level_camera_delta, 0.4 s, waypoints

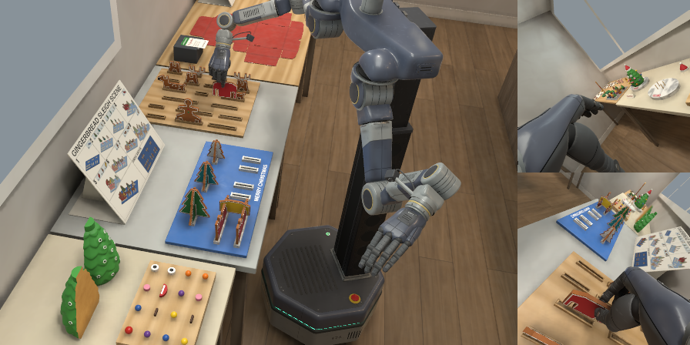R -66 1200 1900, 0 100 0, -16 0 -99, 0, tips 15 36 124, 16 54 126, 7 44 69, -10 41 61, -22 40 55. L 326 959 814, -32 88 -35, 60 48 64, 96, tips 15 12 123, 21 -106 124, 4 -106 125, -13 -107 122, -28 -104 102. Base. Camera 2128, 4 66 75, 100 -6 0

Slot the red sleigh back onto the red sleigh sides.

R502452475500501500500t501507498i501494499m500500500r500500500l500500500 L500500500500500500500 B500500500
